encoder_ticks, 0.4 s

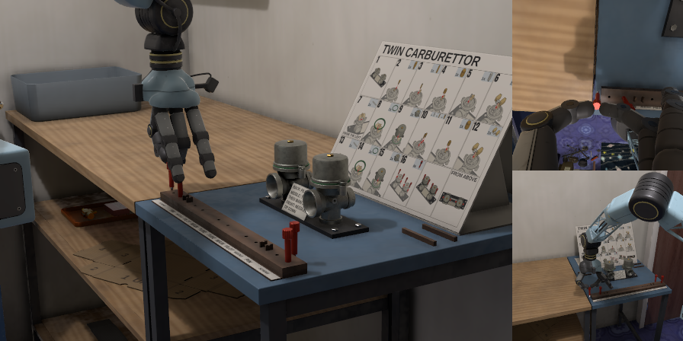R joints -64 54 -46 98 50 50 96, 648 371 868, 0 1 -100, -18 -98 -1, 7, tips 0 -17 158, 30 112 167, 0 13 160, -30 112 167. Torso joints 511. Base. Camera -172 -953 1232, 59 77 -24, 79 -62 -3
1324,2663,1524,3166,2618,2620,3137,7,0,-17,158,30,112,167,0,13,160,-30,112,167,511,0,0,2048

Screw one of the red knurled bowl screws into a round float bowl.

1319,2648,1515,3168,2604,2632,3144,0,0,-11,155,30,101,174,0,3,155,-30,99,174,511,0,0,2048
